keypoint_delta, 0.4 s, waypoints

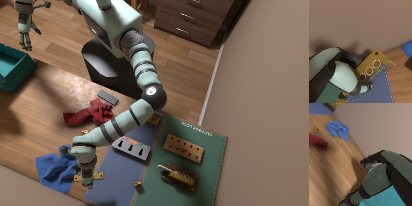R -446 671 615, 0 100 0, -19 0 -98, 81, tips 13 -10 103, 18 89 104, 3 90 105. L -160 839 84, -2 99 15, -11 -16 98, 31, tips 13 -19 104, 20 -62 105, 6 -62 105. Base. Camera 975, 11 89 45, 99 -12 0

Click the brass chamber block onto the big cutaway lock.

R500500500 L486495508518504478500497507t502473490i498515496m499516494 B500500500
